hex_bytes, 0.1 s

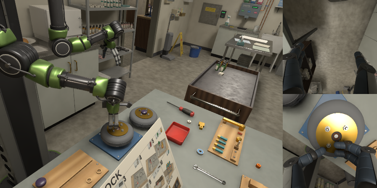R -70 567 662, 1 100 -1, 24 -1 -97, 18, tips 0 -18 129, 12 17 131, -12 17 130. L -161 454 1223, 9 99 10, -79 1 61, 126, tips 0 75 145, 12 -74 147, -12 -74 147. Base. Camera 648, 6 50 86, 99 -12 0

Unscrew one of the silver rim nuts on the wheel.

7FD7F38277E8815AC0DC0800800800800800800800800800800800800800800800000800800800800800800800800800800800800
